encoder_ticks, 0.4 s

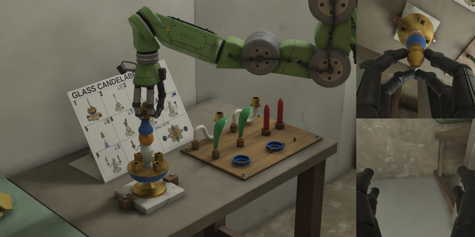R joints 36 -15 58 75 74 -163 -50, 389 -424 975, 0 0 -100, 6 100 0, 126, tips 18 -74 147, 18 74 147, -18 74 147, -18 -74 147. L joints 36 -2 87 24 55 -142 134, 458 469 1049, 0 0 -100, 42 -91 0, 22, tips 18 19 147, 18 -19 147, -18 -7 143, -18 6 142. Torso joints 793. Base. Camera -709 1431 1692, 68 -62 -40, -68 -73 -3
2463,1874,2705,2904,2887,191,1484,126,18,-74,147,18,74,147,-18,74,147,-18,-74,147,2454,2027,3041,2322,2674,438,3573,22,18,19,147,18,-19,147,-18,-7,143,-18,6,142,793,0,0,2048

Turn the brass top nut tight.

2463,1861,2736,2882,2867,212,1464,126,18,-74,147,18,74,147,-18,74,147,-18,-74,147,2471,2079,2933,2416,2735,358,3003,7,18,7,142,18,-3,140,-18,-5,141,-18,3,141,790,0,0,2048
